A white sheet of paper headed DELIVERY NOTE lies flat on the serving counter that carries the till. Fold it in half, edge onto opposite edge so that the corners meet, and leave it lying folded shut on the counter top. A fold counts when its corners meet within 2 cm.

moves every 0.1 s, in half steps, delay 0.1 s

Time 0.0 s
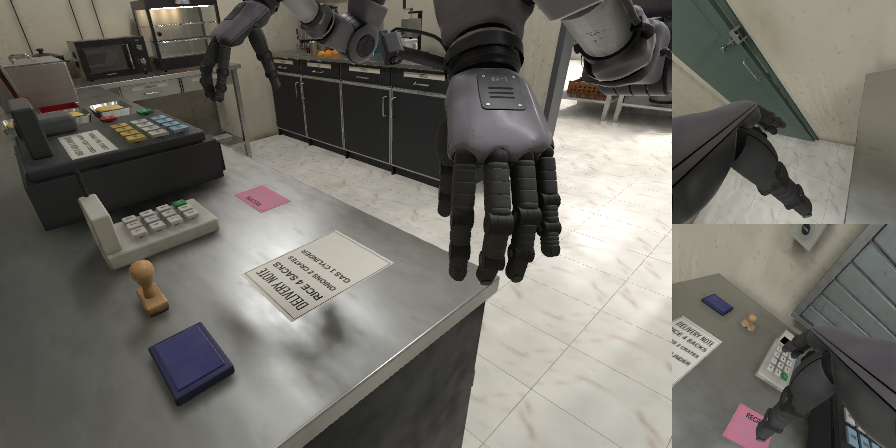C529 R460531430500600500422500437096t515488623i526605624m505606625r484606622l460602603e512520510 L526548325493600494507506600096t515512623i526395624m505394625r484394622l460398603e603523389

hold
B500505494
B500517480
B500532461
B501543448
B502548442
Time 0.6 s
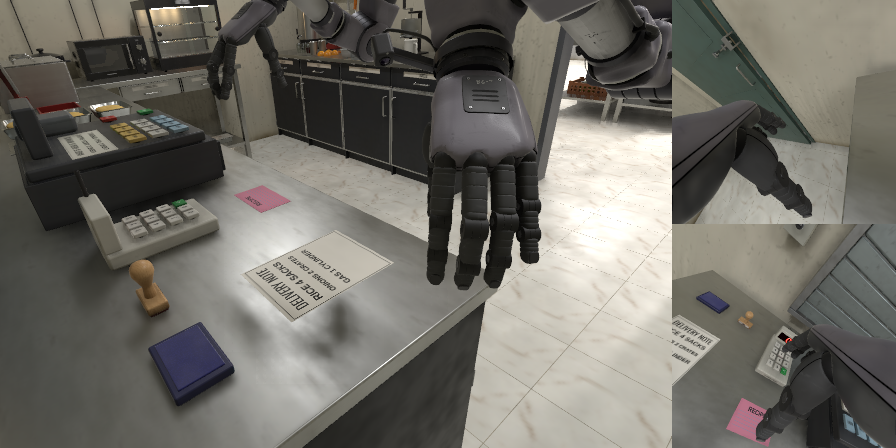C529 R465531434500600500416500445096t515488623i526605624m505606625r484606622l460602603e524519508 L520548323493600495517506598096t515512623i526395624m505394625r484394622l460398603e602523379

B502545446
B501534459
B500519476
hold
hold
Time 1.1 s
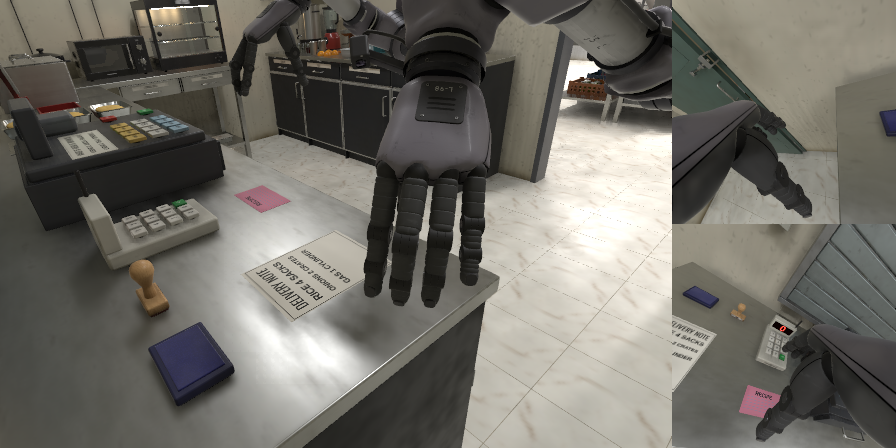C529 R471531437500600500410500456096t515488623i526605624m505606625r484606622l460602603e539520504 L512548320492600496529506595096t515512623i526395624m505394625r484394622l460398603e601523366

hold
hold
hold
hold
Lt501500500i500499500
Lt520488503i501493497m500496500r500499500
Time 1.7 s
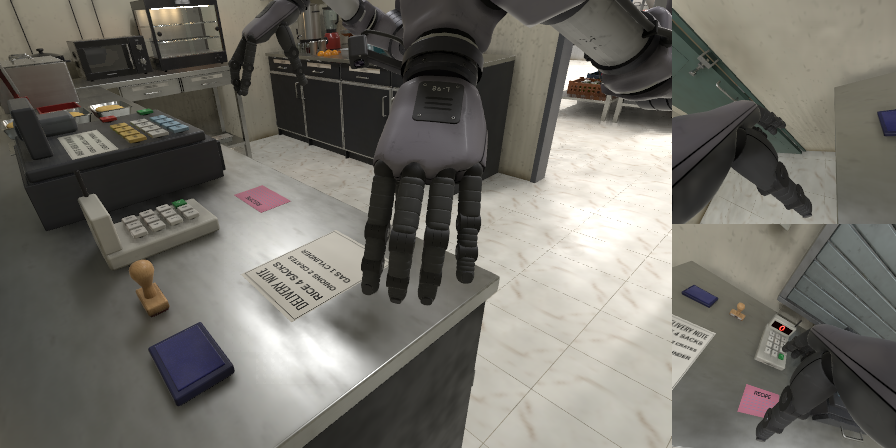C529 R471531437500600500410500456096t515488623i526605624m505606625r484606622l460602603e539520504 L512548321492600496529506595096t515512623i526394624m505394625r484394622l460398603e601523366

Lt550458495i502483492m500486497r499491497l499498499
Lt557429477i504469479m500466488r498484494l498491494
Lt531414458i503471478m500467485r497471483l497485488
Lt491425457m500474483l497485486
Lm500486488r499487490l498490490
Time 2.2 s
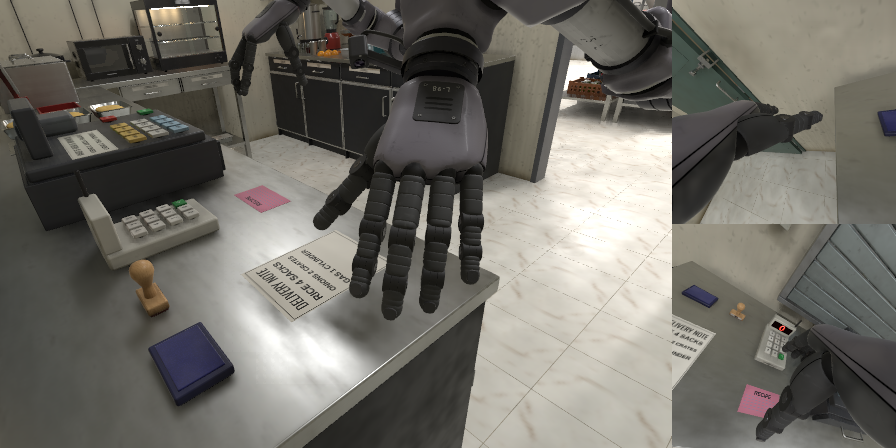C529 R471531437500600500410500456096t515488623i526605624m505606625r484606622l460602603e539520504 L512548321492600496529506596041t576415584i529364605m505354610r481365607l457385593e601523366

Lt483483491m500492492r499494495l499495494
Lt495500502i500500499m500508507r500499500
Lt494508511i499510508m500559524r503532517l502509507
Lt488515516i498520514m500602498r508584509l510548515
Lt479518514i498517511m500592453r508596465l516577489
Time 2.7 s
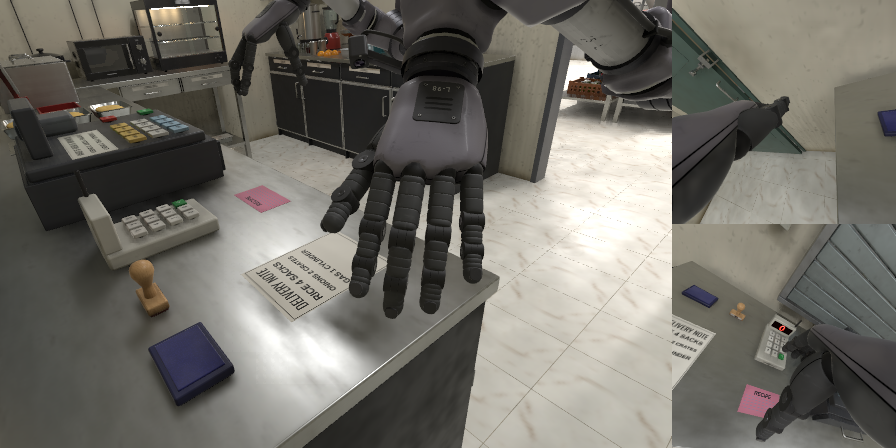C529 R471531437500600500410500456096t515488623i526605624m505606625r484606622l460602603e539520504 L512548321492600496529506595000t553406586i528376615m505414625r485403622l461400604e601523366

Lt481514508i499510505m500546440r504560439l513565454
Lt488507503i500502501r500516452l505529453
Lt496505502i500501500
Lt497503502i500501500m500500496r500499495
Rt501500500i500501500 Li500499499r500500498l500499496
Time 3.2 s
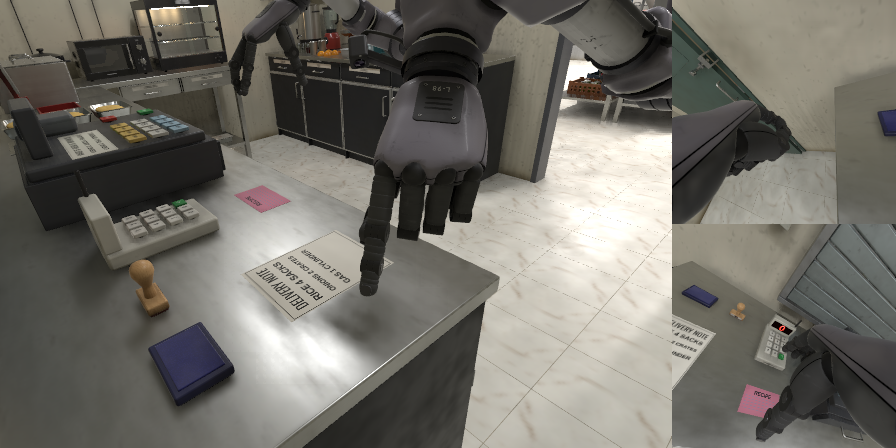C529 R471531437500600500410500456096t515488623i526605624m505606625r484606622l460602603e539520504 L512548321492600496529506595000t534421595i526392623m505460565r489462560l474465557e601523366

Rt520512503i501507497m500504500r500501500 Lt499501500i500497498
Rt550542495i502517492m500514497r499509497l499502499 Li500496498
Rt557571477i504531479m500533488r498516493l498509494 Lt500500499
Rt531586458i503529478m500533485r497529483l497515488
Rt491575457m500527483l497515486
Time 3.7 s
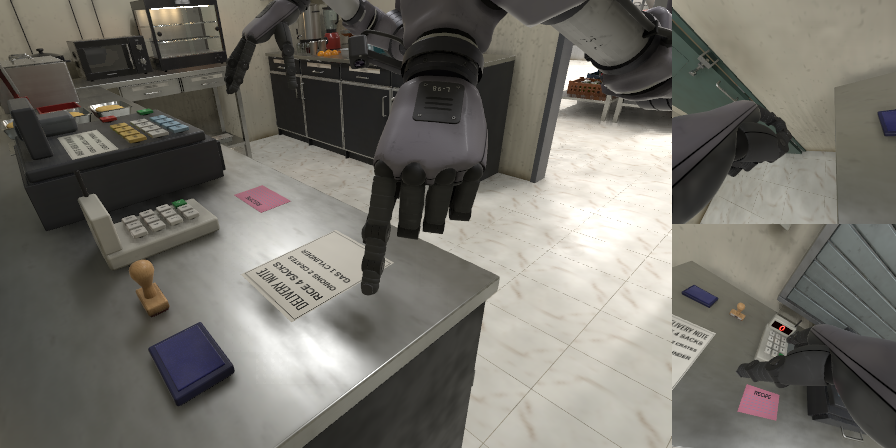C529 R471531437500600500410500456062t580559601i529632609m505638615r482626613l458611597e539520504 L512548321492600496529506595000t533422595i526393624m505460564r489463559l473464554e601523366

Rm500514489r498518485l498510490
Rt483517491m500507492r499509491l499505494
Rt495501502i500500499m500494505r500502498
Rt494492511i499490508m500441523r503475517l502491507
Rt488485516i498480514m500399496r508420515l510452515
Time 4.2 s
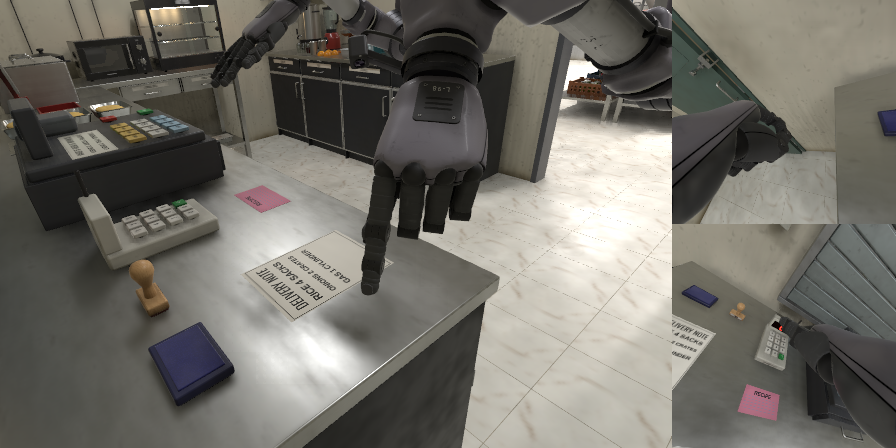C529 R471531437500600500410500456019t558599580i529633608m505632621r481635606l457615593e539520504 L512548321492600496529506595000t533422594i526393624m505460564r489463559l473464554e601523366

Rt479481514i498483511m500407451r508400474l516423489
Rt480485508i499490505m500455439r505432440l513435454
Ri500498501l505471453
Rt495495503i500499500
Rt498499501i500499500m500500496r500501495l500500494
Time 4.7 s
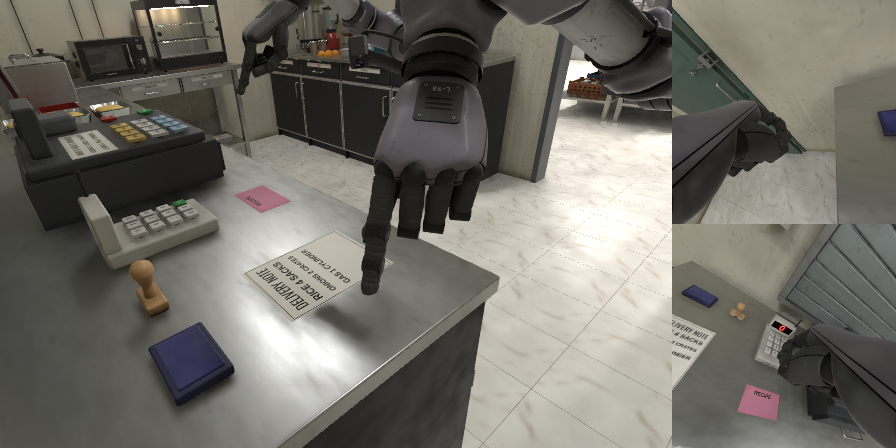C529 R471531437500600500410500456000t534579594i526611622m505540566r489537560l474535558e539520504 L512548321492600496529506595000t533422594i526393624m505460564r489463559l473464554e601523366

R502504501500504496500t499499501i500501499r500500498l500501496 L496504498497500501500
R507516505495518481500i500503498 L484524496484500507500
R511528509492534467500t500500499i500504498 L476542495470502509500
R514534514491542459500 L478548495463502511500
R518536509491544458500 L484546491461502510500
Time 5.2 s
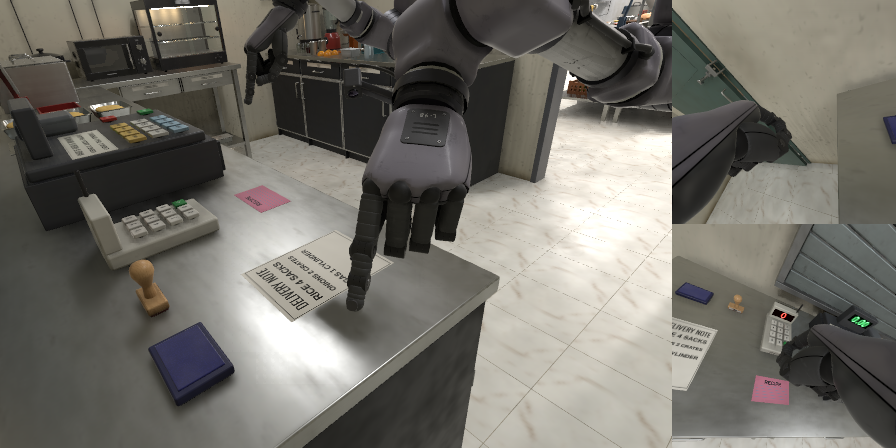C529 R474536439520598493405518475000t533578595i526607624m505540564r489537559l473536554e537519503 L508555319487597479529524593000t533422594i526393624m505460564r489463559l473464554e601525375

R520534508493542458500 L493542491459502509500
R523534507494544457500 L499540493458504507500
R523534507496544457500 L502534496461508506500
R526534504496544457500 L502532494461510506500
R529532503496544457500 L506530496462514504500
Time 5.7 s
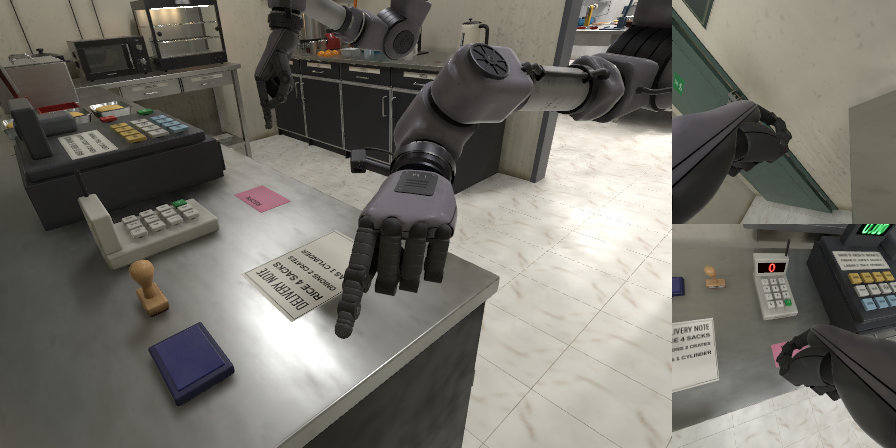C529 R481545440549583473416553510000t533578594i526607624m505540564r489537559l473536554e535518502 L507564315479583448531556577000t533422594i526393624m505460564r489463559l473464554e603526386

R530532506498544458500 L506528502464516503500
R533532505500542457500 L505526504470518501500
R534530501500542457500 L505524504472520499500
R535530499501542455500 L507524503473524498500
R534530501503542456500 L507522505476526496500
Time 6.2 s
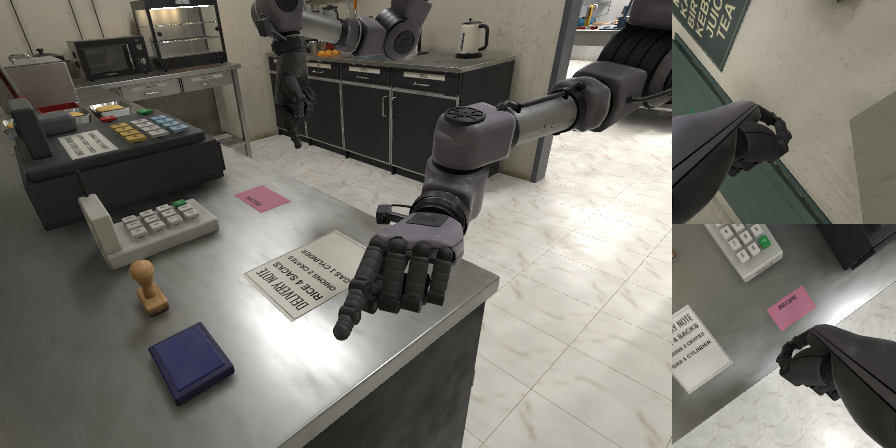C529 R490552439562560450452580537000t533578594i526607624m505540564r489537559l473536554e536519503 L507570315468566432542574552000t533422594i526393624m505460564r489463559l473464554e605526391

R534528501505542457500 L505518504480524496500
R535528499505542457500 L502516505481526494500
R537526500505540457500 L502516505483526493500
R538526498506540455500 L503514503483526493500
R536524497507540455500 L501510503486526492500
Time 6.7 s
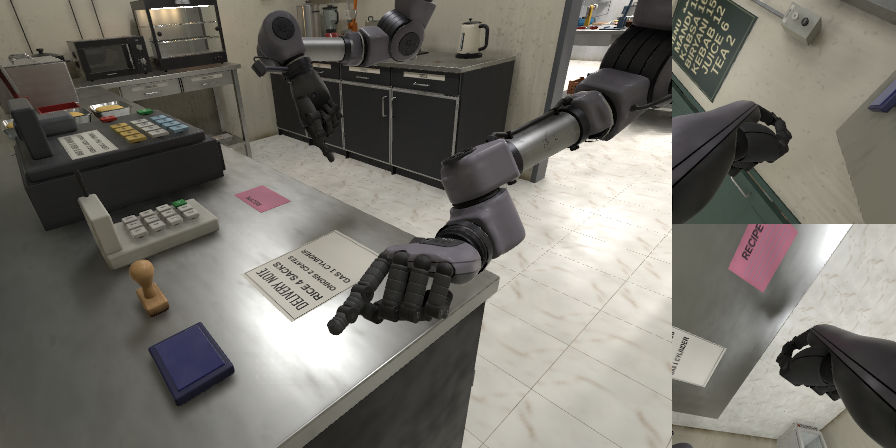C529 R499559438559538429503587549000t533578594i526607624m505540564r489537559l473536554e539520503 L508574317455557431556578527000t533422594i526393624m505460564r489463559l473464554e607527391

R534524497508540454500 L498506504488526493500
R536522497508538454500 L498504504489526491500
R536522495508538454500 L496504505489526491500
R535522495509538456500 L494500504489526491500
R533522494508538454500 L491496507489526491500
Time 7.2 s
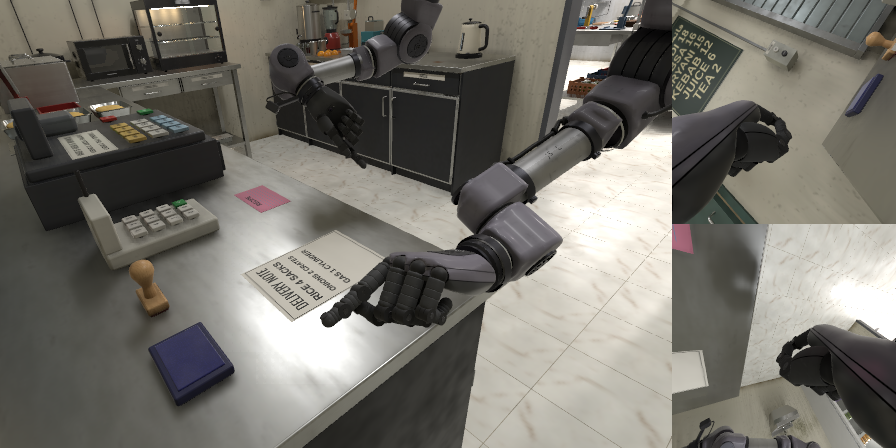C529 R508564437543523412554571545000t533578594i526607624m505540564r489537559l473536554e544522504 L507575318443554438566575505000t533422594i526393624m505460564r489463559l473464554e609527387

R531522493509538452500 L488496508489528491500
R531522493509538452500 L485496511490530492500
R531522493511538453500 L483494515491530490500
R530522495511536453500 L482492518491530490500
R528522494509536452500 L480492522491532490500
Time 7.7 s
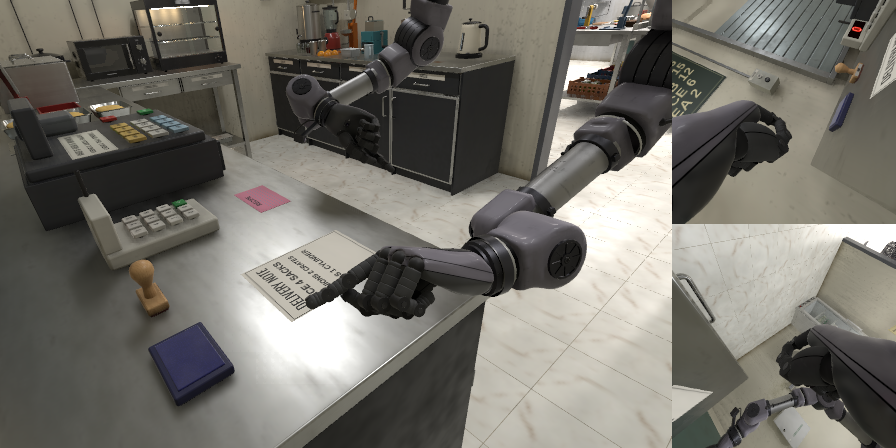C529 R515569434519518403590535524000t533578594i526607624m505540564r489537559l473536554e551524504 L502574322434555448571568481000t533422594i526393624m505460564r489463559l473464554e609527382

R526522494509536452500 L479492524491534490500
R527522492509536452500 L480494528494536489500
R525522493510536454500 L481496531495536487500
R525524493511536453500 L481496531493536484500
R523524492509534452500 L485498531493536484500
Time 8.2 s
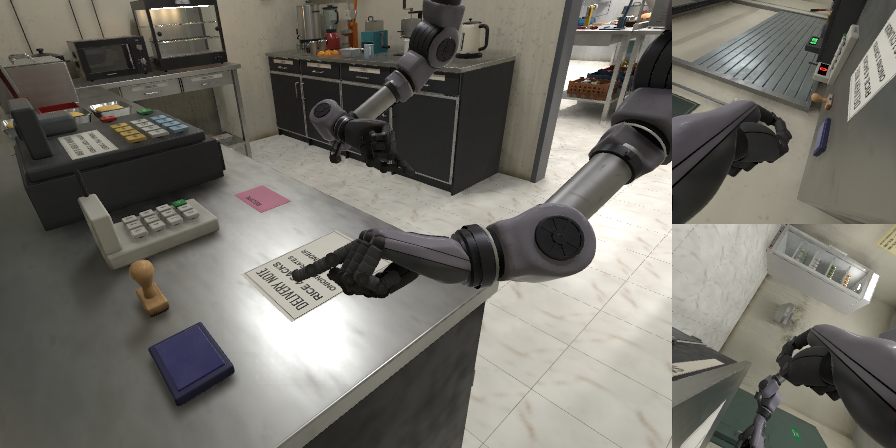C529 R521575433496523403599491493000t533578594i526607624m505540564r489537559l473536554e561525504 L497573330428560466569557455000t533422594i526393624m505460564r489463559l473464554e608526373

R522526494507536451500 L489500532493538484500
R522526494508536449500 L492498531494538482500
R522526494509534452500 L496498526492536482500
R522526494509534452500 L495496522492534482500
R522526494507536451500 L499492519491534479500
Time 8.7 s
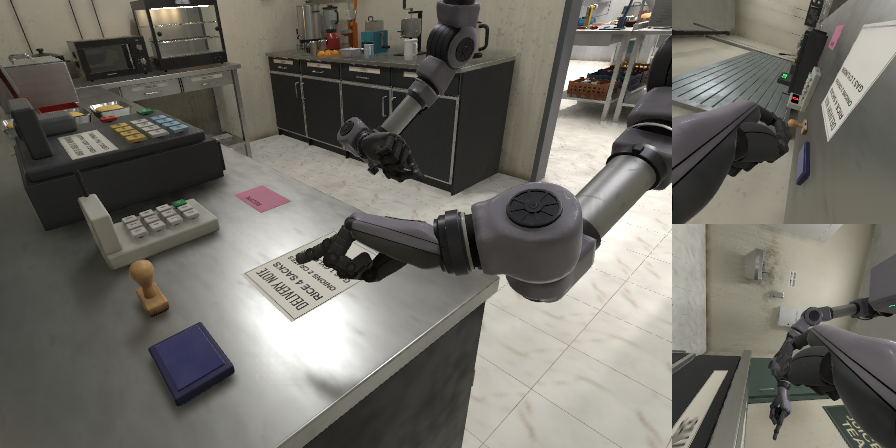C529 R526583431479537409579451462000t533578594i526607624m505540564r489537559l473536554e572526502 L495574338430570484559542431000t533422594i526393624m505460564r489463559l473464554e605524365

R521526496506536453500 L502488516490534481500
R523526496505536450500 L502480512490534483500
R523526496505536450500 L501478507489530485500
R524526495505536450500 L501484503493520491500
R522526494504536452500
